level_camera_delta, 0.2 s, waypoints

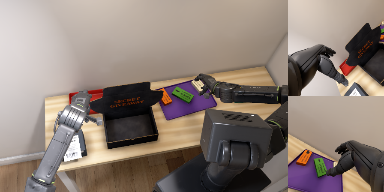R 312 1063 762, -30 93 20, -17 -26 95, 64, tips 13 3 105, 18 78 105, 3 80 105, -10 81 102, -24 82 89. L -174 891 529, 0 98 21, -1 21 -98, 81, tips 13 10 103, 18 -89 104, 3 -90 105, -11 -90 102, -24 -88 86. Base. Camera 2054, 4 83 55, 100 -4 0

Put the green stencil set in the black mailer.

R487528521492523500506t500495499i500502500m500500500l500500500 L500500500 B500500500
